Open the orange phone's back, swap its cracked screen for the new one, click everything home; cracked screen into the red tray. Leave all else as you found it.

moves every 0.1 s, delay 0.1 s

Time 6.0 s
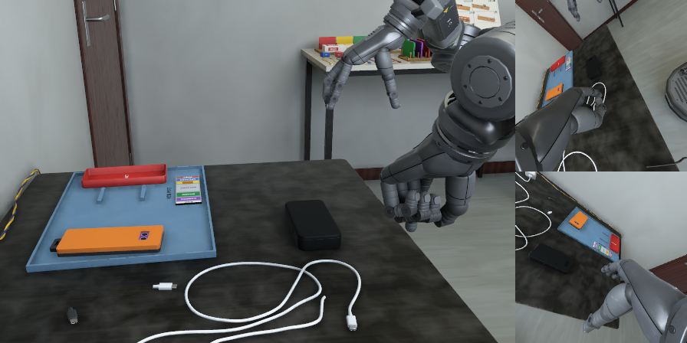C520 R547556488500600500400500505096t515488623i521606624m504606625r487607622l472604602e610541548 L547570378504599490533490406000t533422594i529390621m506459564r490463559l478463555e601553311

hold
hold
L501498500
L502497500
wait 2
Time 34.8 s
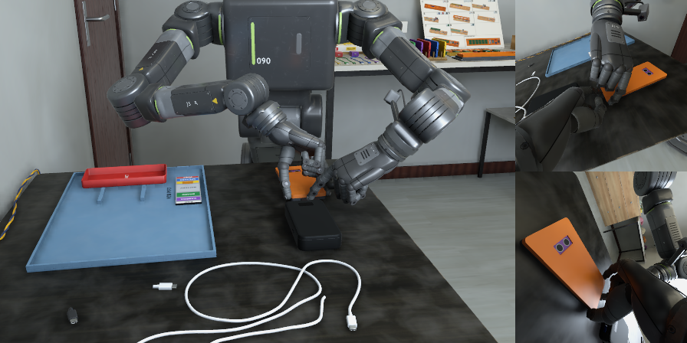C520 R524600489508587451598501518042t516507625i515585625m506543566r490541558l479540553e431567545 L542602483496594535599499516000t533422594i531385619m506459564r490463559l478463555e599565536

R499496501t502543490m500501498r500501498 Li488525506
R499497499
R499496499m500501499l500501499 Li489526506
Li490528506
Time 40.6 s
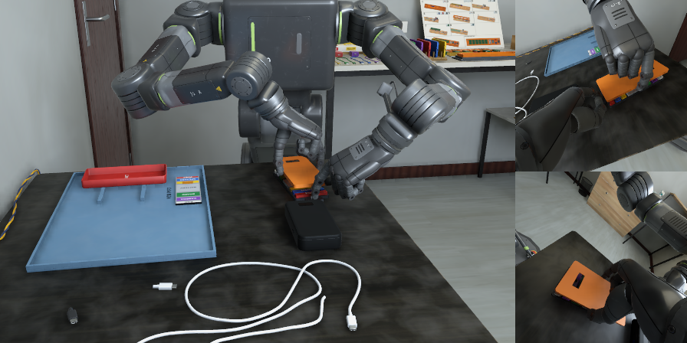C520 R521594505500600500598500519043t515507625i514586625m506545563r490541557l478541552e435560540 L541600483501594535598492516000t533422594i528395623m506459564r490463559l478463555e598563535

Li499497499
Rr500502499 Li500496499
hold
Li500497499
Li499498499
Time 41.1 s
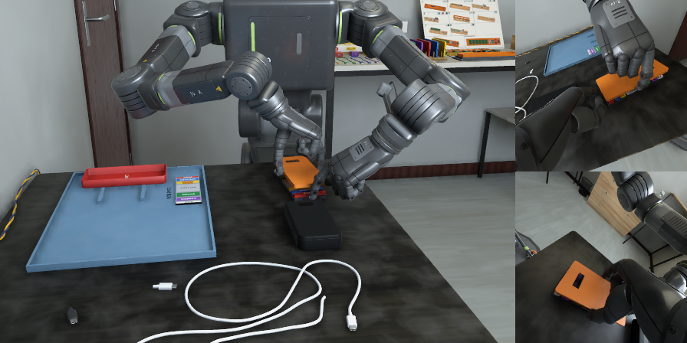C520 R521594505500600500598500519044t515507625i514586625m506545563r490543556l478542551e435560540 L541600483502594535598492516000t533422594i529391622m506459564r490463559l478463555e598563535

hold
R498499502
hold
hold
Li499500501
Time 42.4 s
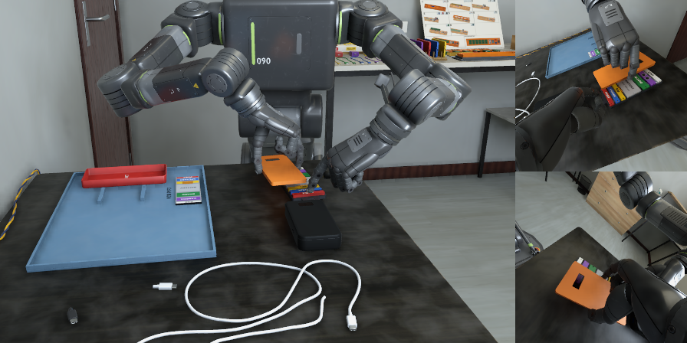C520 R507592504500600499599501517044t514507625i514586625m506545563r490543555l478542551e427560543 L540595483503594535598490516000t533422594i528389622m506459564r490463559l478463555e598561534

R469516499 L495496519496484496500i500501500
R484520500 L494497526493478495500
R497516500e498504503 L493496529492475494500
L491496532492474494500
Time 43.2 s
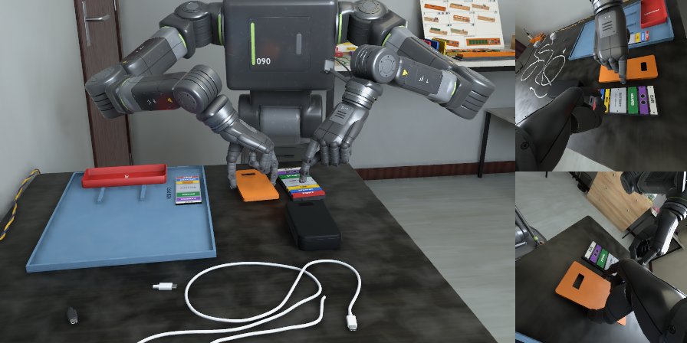C520 R497600503499600499599501515044t514507625i514586625m506545563r490543555l478542551e418562549 L534593503502598518569486571000t533422594i528390622m506459564r490463559l478463555e616565546

L491496527493476495500
L492497522495481496500
L494498515496487497500
Rt503527497 L498499507
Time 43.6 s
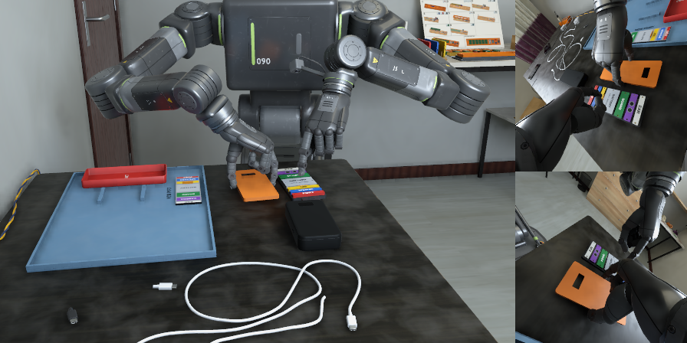C520 R497600503500600499599501516044t514507625i514586625m506545563r490543555l478542551e418562549 L531592512504599510543489589000t533422594i528390622m506459564r490463559l478463555e614567545

R500501501
hold
hold
Rt501520498i502480498
Rt500507500i501493500
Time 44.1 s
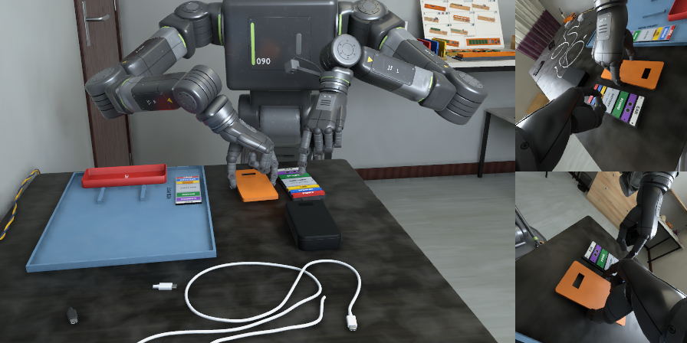C520 R497600503500600499599501515044t515507625i514586625m506545563r490543555l478542551e418562549 L531592513504599509541490591000t533422594i528390622m506459564r490463559l478463555e612567545

Rt500499500i500501500
Rt500499500
Rt500499500i500502500
Rt500499500i500503500
Rt500498500i500504500 L500499501
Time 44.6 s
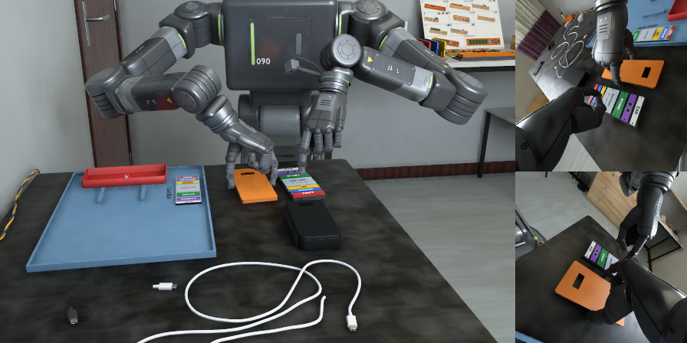C520 R497600503500600499599501515047t515504624i515587625m506545563r490543555l478542551e418562549 L531592513504599509541490591000t533422594i528390622m506459564r490463559l478463555e612567545

Ri500505500
hold
Rt500501500i500504500
hold
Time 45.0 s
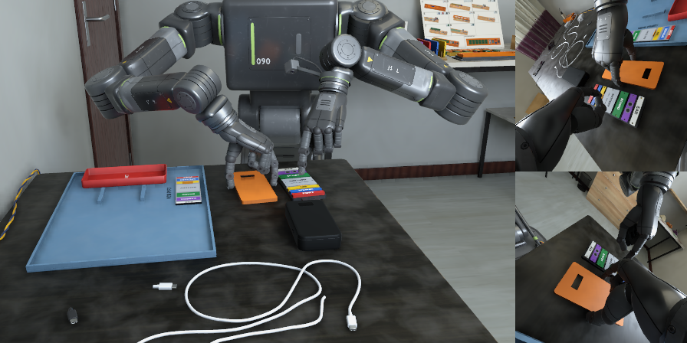C520 R497600503500600499599501515050t515503624i514591625m506545563r490543555l478542551e418562549 L531592513504599509541490591000t533422594i528390622m506459564r490463559l478463555e612567545

Ri500503500
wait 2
R500499501
R500493501
R500485501
R501479501i500499500m500499504r500499502l500499502
R500480501m500499506r500498506l501498505
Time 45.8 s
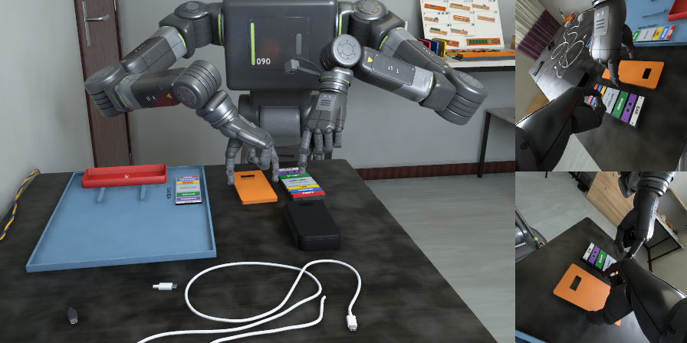C520 R497597503499600499599501515051t515503624i514593625m506545563r490543556l478541551e418561548 L531592513504599509541490591000t533422594i528390622m506459564r490463559l478463555e612567545

R500487501t500499500m500500506r500499504l500499504
R500494501m500500506r500497504
Rm500499505r500498504l500500502
Rm500499504
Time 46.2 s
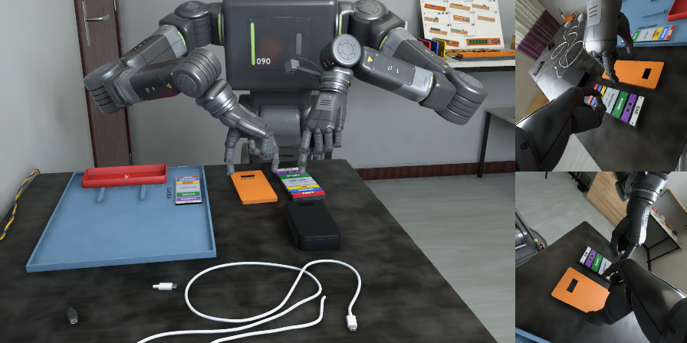C520 R497592503499600499599501515051t515502624i514592625m506544571r490540561l478540555e418559547 L531592513504599509541490591000t533422594i528390622m506459564r490463559l478463555e612567545

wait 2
Rt500496500i500504500
Rt501491500i501509500r500500501l500500501
Rt501488499i501512499r500500502
Rt501490498i501509498l501500502
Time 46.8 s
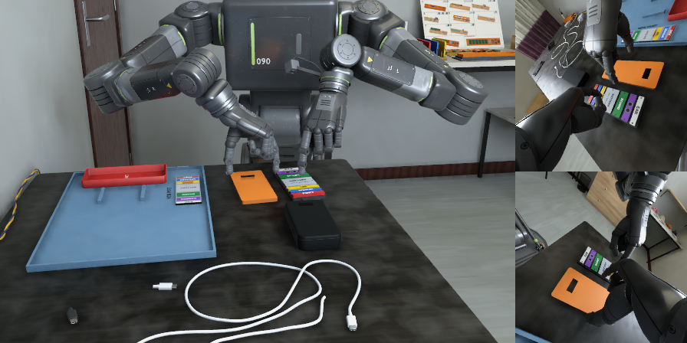C520 R497592503499600499599501515057t515498625i515597626m506544574r490539564l478540557e418559547 L531592513504599509541490591000t533422594i528390622m506459564r490463559l478463555e612567545

Rt500494499r500501501
hold
Rl500499501
hold
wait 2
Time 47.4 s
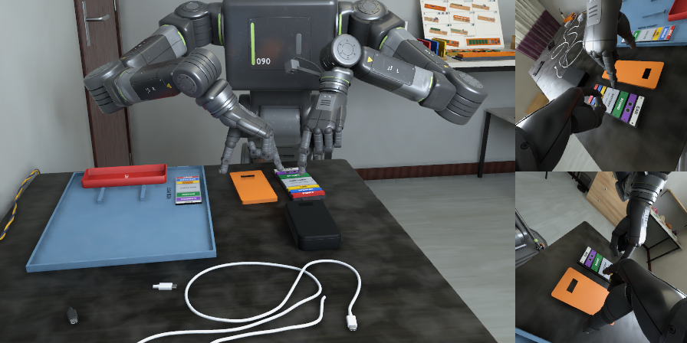C520 R497592503499600499599501515071t515488623i515603625m506544574r490540566l478539560e418559547 L531592513504599509541490591000t533422594i528390622m506459564r490463559l478463555e612567545

R507500488t500507502i500498501 L500504501
R515501474501499499500t500512502i500493501 L500509501
R528501464t500515501i500488501 L500512501
R537501463501498499500t500512497i500488497 L501510500
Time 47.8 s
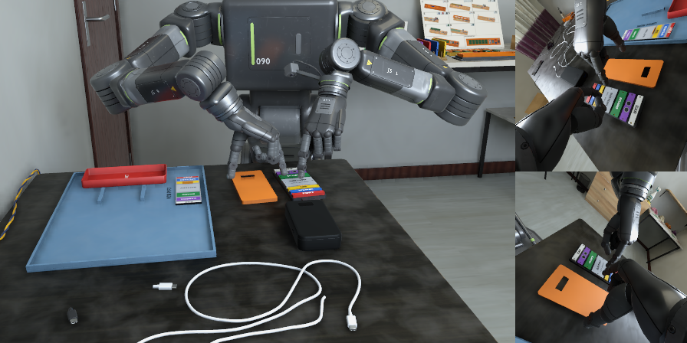C520 R501593497500600500599500516059t516497625i516598626m506544574r490540566l478539560e423559544 L531594513504599509541490591000t533422594i528390622m506459564r490463559l478463555e613568545

R547500476500498500500t499509492i499490492 L501508502
R551501491499498500500t500508493i499493494 L501508503
R542505501t500509500i500493502m500500499r500500499l501500498e532497492 L500508504
R525510502t500499500i500499495m500500501r500500501l501500500 L501510504
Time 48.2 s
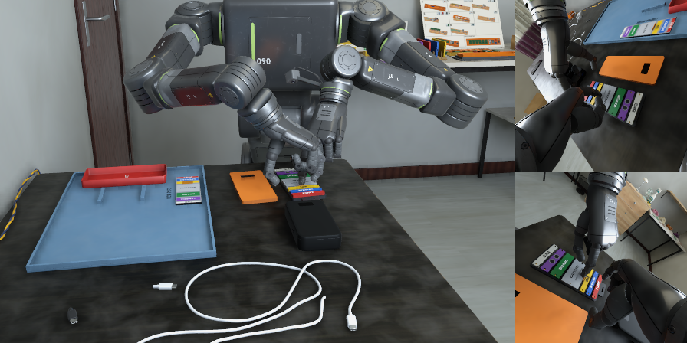C520 R520594489500600501598500519039t515510618i515584619m506544574r490540566l478539560e443556536 L531597513504600508541491591000t533422594i528389621m506459564r490463559l478463555e613570547

R510509501t500499495i501500495m500500501r500500501 L501513504i501502501
Rt500505497i501496499m500500499r500500499l500500499 L501514504i501504501
Rt500498498i500501498m501500500r500500499l500501500 L501514504
Rt500501500i500497498m500500499 L500513503i501506502
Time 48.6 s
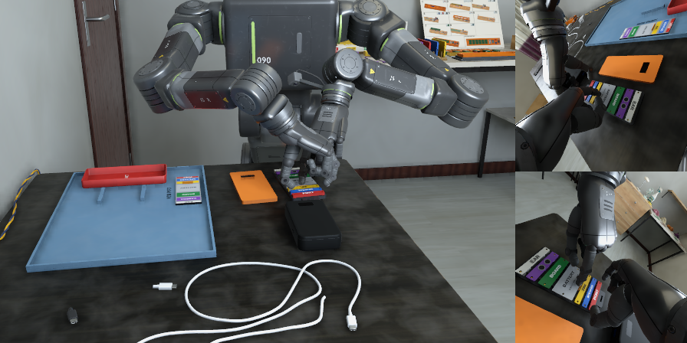C520 R524597489500600500598500519034t515513617i516581618m506544574r490540566l479539559e448557536 L532598514501600505541495591000t533422594i528386619m506459564r490463559l478463555e615570549

Rt501508499i501492496m500500498r500500498l500500499 Li501505502
Rt500501499i500501500m499500500r500500501l500499500 L500511502506500496500
Rt499497498i499505500m500500501 Li501506503
Rt499494498i499507500m500500502l500500501
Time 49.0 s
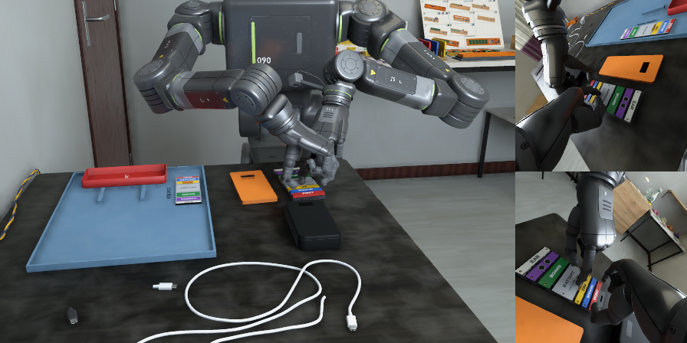C520 R524597489500600500598500519030t516515616i516578615m506544573r490540565l479539559e448557536 L532599514500600504541496591000t533422594i529385619m506459564r490463559l478463555e616571550

Li501508503
Li501510504
hold
L499511503i501510504
Li500512504
R499499499 Li500513505
hold
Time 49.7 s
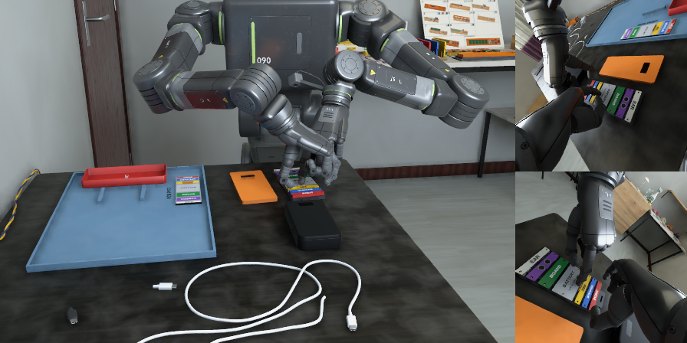C520 R524597489500600500598500519038t515511614i515583615m506544574r490540566l478539560e448557536 L531599514500600504540496591000t533422594i529386620m506459564r490463559l478463555e616571550

Li500513505
Li500514505
hold
Li500515505
R499501500500498500500
R499504500500497500500
R499507499501497500500 Li500515505
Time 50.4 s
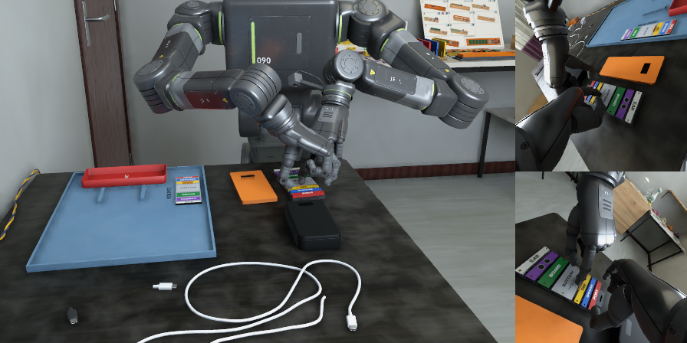C520 R524597489500600500598500519038t515511614i515583615m506544574r490540566l478539560e448557536 L531599514500600504540497591000t533422594i529387620m506459564r490463559l478463555e616571550

R499508500 Li500516505
R499507500500499500500
R499506500
R499504500 Li500516505
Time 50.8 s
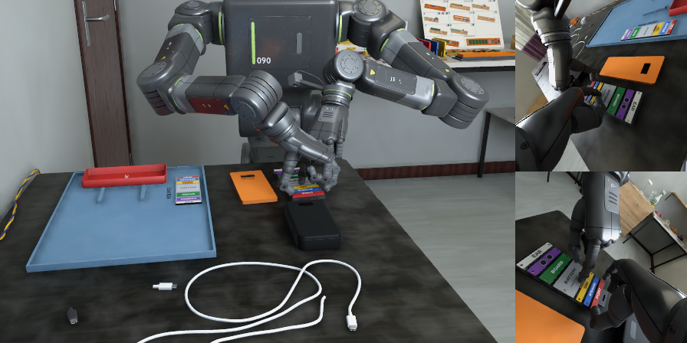C520 R524600489500600501597500522038t515511614i515583615m506544574r490540566l478539560e450558536 L531599514500600504540497591000t533422594i529388621m506459564r490463559l478463555e616571550

R499503500 Li500517505
R499504500t501505494i501495493
R499504500t500502498 Li500518505
R499505501t500505500i500495501r500500499
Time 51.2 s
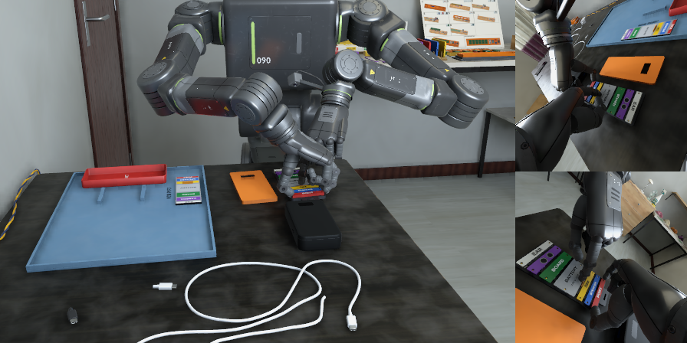C520 R524601488500600500597500522037t515511612i515582613m506544574r490540566l478539560e450558536 L531599514500600504540496592000t533422594i529388621m506459564r490463559l478463555e616571550

R500504501m500500498r500500498l500500499 Li500518504
R500505501t499506500i500494500l500500498 Li500519504
R499508501t500508497i501494498m500500498r500500498
R499507500t500510497i501494498m500500498 Li500520505
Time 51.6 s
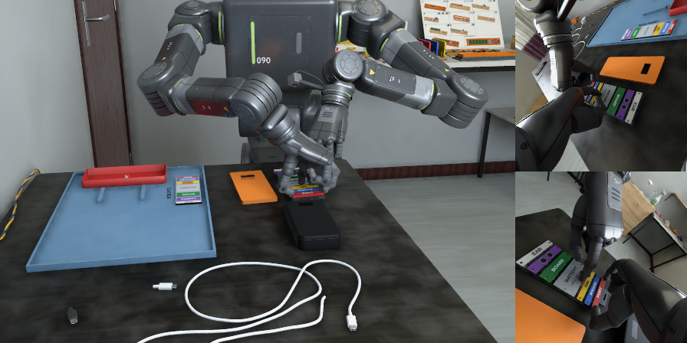C520 R524601488500600500597500522036t515511612i515580612m506544573r490540565l478539559e450558536 L531599514500600504540496592000t533422594i529388620m506459564r490463559l478463555e615571550

R499504501 L501512505
R500502501i501490499r500501499l501501499 Li500520505
R500500501t500510498m500500499
R500498501t500511498i501489498r500501499
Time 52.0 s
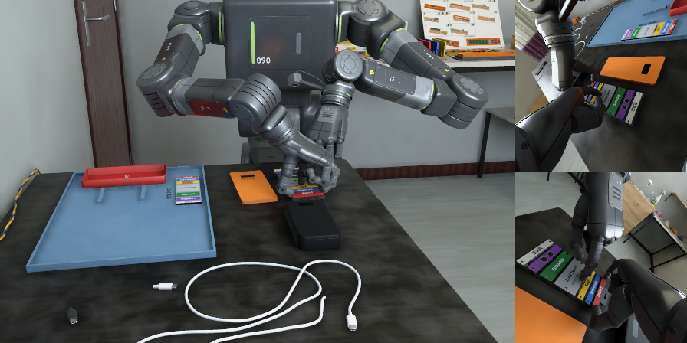C520 R524601488500600500597500522036t516512610i515582611m506544571r490540563l478539557e450558536 L531599513500600504540497592000t533422594i529388620m506459564r490463559l478463555e615571550

R500497501 Li499521506
R500496501t500513498i501487498m500500499r500500499l500500499
Li499521506
Rt501514497i502486497m500500499r500500499l500500499 Li499522506
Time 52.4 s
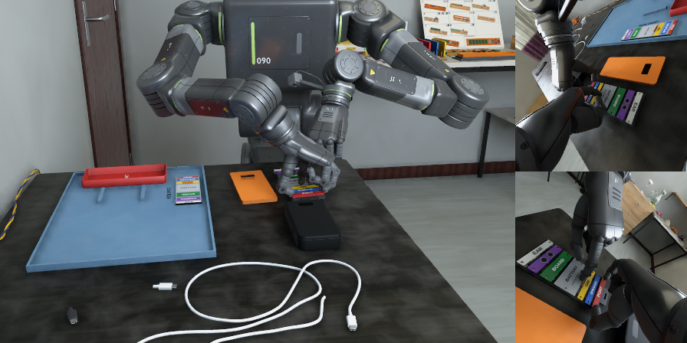C520 R524601488500600501597500522036t515512611i515582611m506544570r490541562l479540557e450558536 L531598513500600504540497592000t533422594i529389621m506459564r490463559l478463555e616571550

R500496500t501515496i502486496m500500499
hold
Rt500517496i502484496r500500499
Ri502483495l500500499 Li498522505
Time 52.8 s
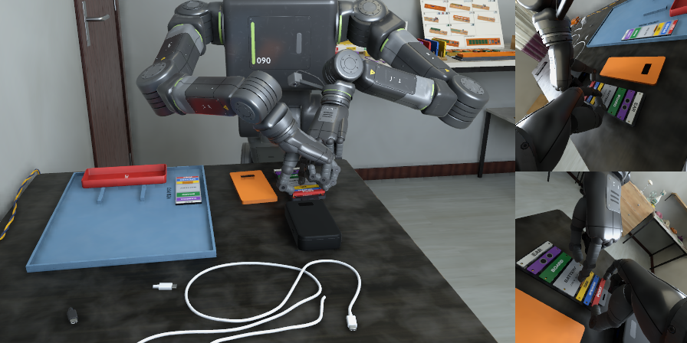C520 R524600488500600500597500522036t516512611i515582612m506544569r490541562l479540556e450558536 L531598513500600504540497592000t533422594i529389621m506459564r490463559l478463555e616571550

Rt500518496i503482495m500500499
hold
Rt500519495i503481494 Li498522505
Li498522505
Rt501521494i503479493r499501499 Li498523505
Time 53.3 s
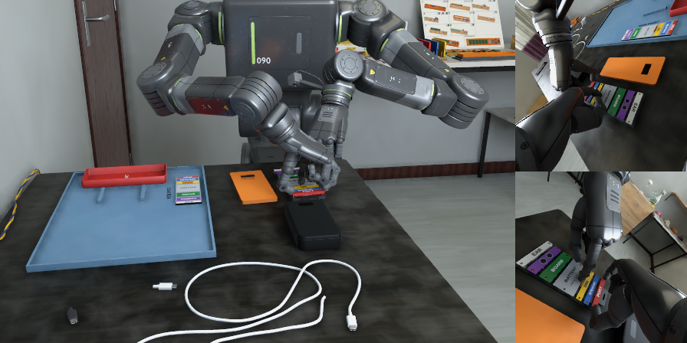C520 R524600488500600500597500522035t516512611i516582612m506544568r490542560l478540555e450558536 L531598513500600504540497592000t533422594i529390621m506459564r490463559l478463555e615571550

hold
Rt501522494i503478493m500500499l500500499
hold
Rt501523494i503476492r500500499
Rt501524493i503476491 Li498523504
hold
Rt501526492i504474491m500500499
hold
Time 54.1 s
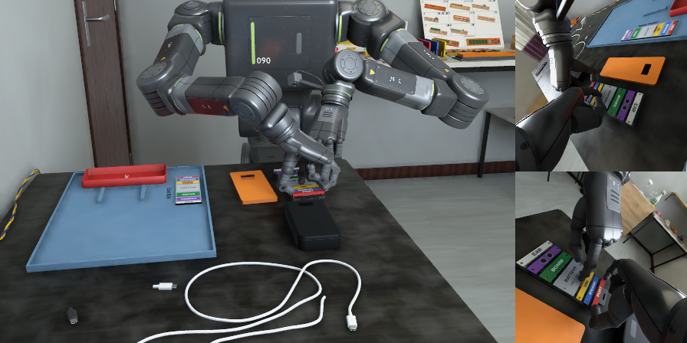C520 R524600488500600500597500522035t516512611i515582612m506544567r490542559l478540554e450558536 L531598513500600504540497592000t533422594i529390621m506459564r490463559l478463555e615571550

Rt501527491i504473490l501501499 Li498524505
hold
Rt501528490i504472489m500501499r500501499
hold
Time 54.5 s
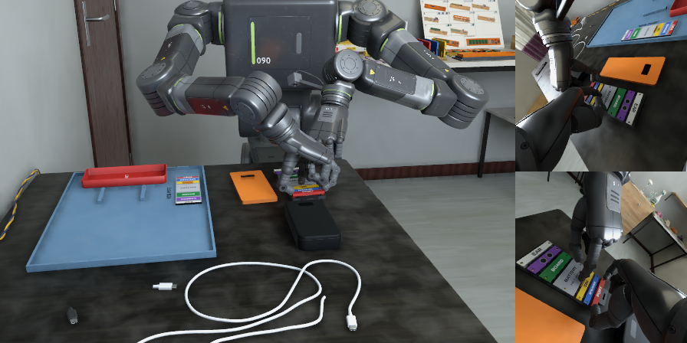C520 R524600488500600500597500522035t517513612i515582612m506544566r490542559l479541553e450558536 L531598513500600504540497592000t533422594i529390621m506459564r490463559l478463555e615571550

R500499501t501529489i505470488
R500498501
Rt501531488i505469487r500500499 Li498525505
hold
Rt500532487i505468486m500500499l500500499 Li498525506
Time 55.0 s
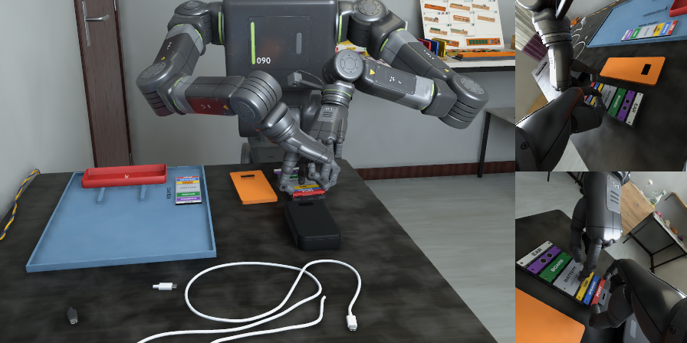C520 R524600488500600500597500522035t517513612i516582612m506545565r490542558l479541553e449558536 L531598513500600504540497591000t533422594i529390621m506459564r490463559l478463555e615571550

R499498500
Rt500533486i505467485 Li498524506
R499498500
Rt500534485i507466484r500500499
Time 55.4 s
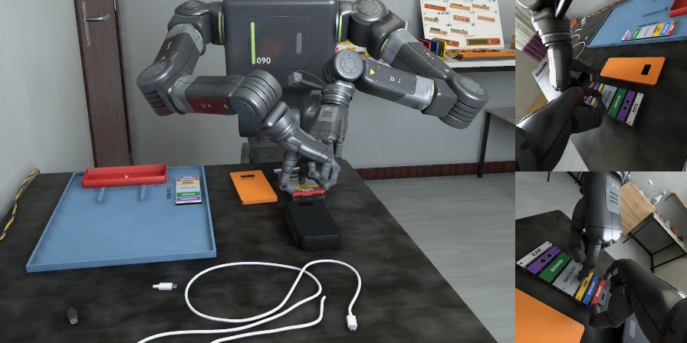C520 R524599488500600500597500522035t517513613i515582612m506545564r490542558l478541552e450558536 L531598513500600503540497591000t533422594i529391622m506459564r490463559l478463555e615571550

R500498501 Li498522505
Rt500534484i505464483m500500499r500501499
hold
Rt505534484i499462481
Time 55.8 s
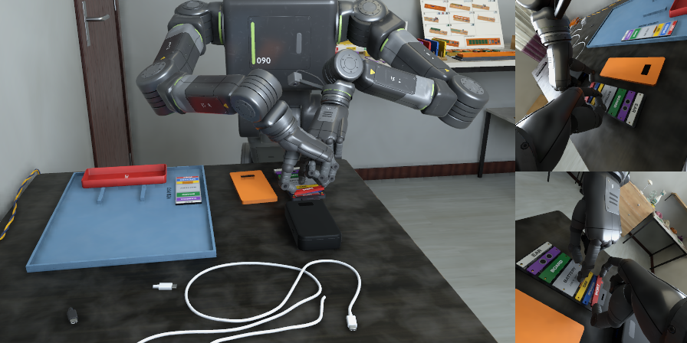C520 R524599489500600500597500522034t514515612i523583612m506545564r490542557l478541552e449558536 L531598513500600503540497591000t533422594i529391622m506459564r490463559l478463555e615571550

Li498521504
Ri508460481l500501499
hold
hold
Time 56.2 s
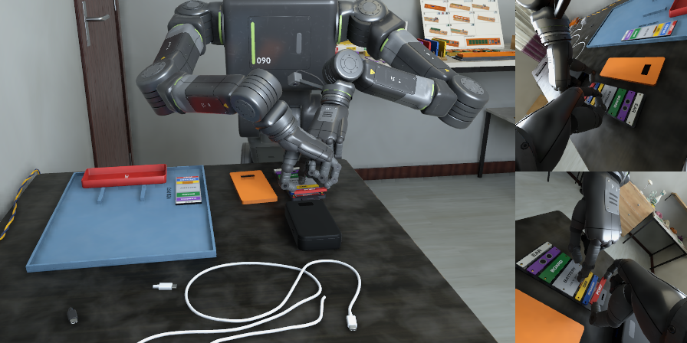C520 R524599488500600500597500522034t517516612i514585611m506545563r490543556l478542551e449558536 L531598513500600503540497591000t533422594i529391622m506459564r490463559l478463555e615571550

R494490500 L501508504
R486483498500499500500 L500501502i498521504
R470485496500497500500 L499494501
R457494495500495500500 L499489500
R450499494500494500500 L499486500i498511502
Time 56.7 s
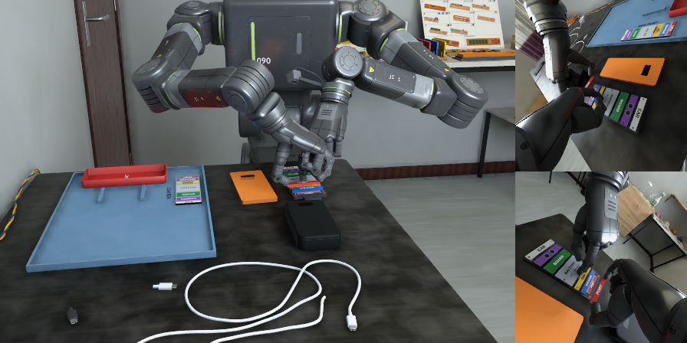C520 R518595487500600500597500524034t517516612i514585611m506545563r490543556l478542551e446556536 L531597513502600506541493591000t533422594i528403625m506459564r490463559l478463555e614570548

R453501495500495500500e478496504 L499484502i500493500
R467508497500496500500t501534484i508459481m500500499r500500499 L497489508501498499500i501486498
R484514499 L495495513500497499500i502486497
R496511500 L496499510i501490497
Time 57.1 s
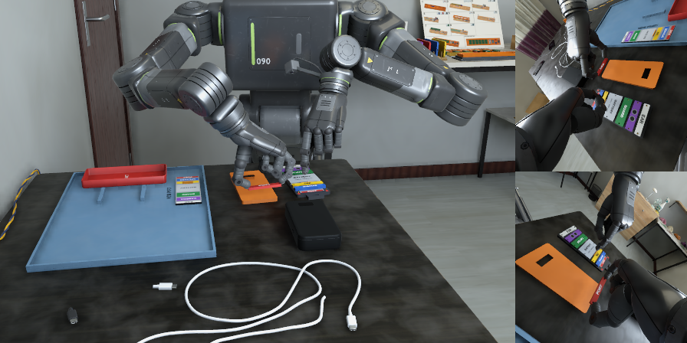C520 R501596484500600500595500531034t517516612i514585611m506545563r490543556l478542551e437555537 L531592514504599509540490591000t533422594i527404625m506459564r490463559l478463555e612568545

R499505501 L498500505500499500500i501491497
hold
hold
hold
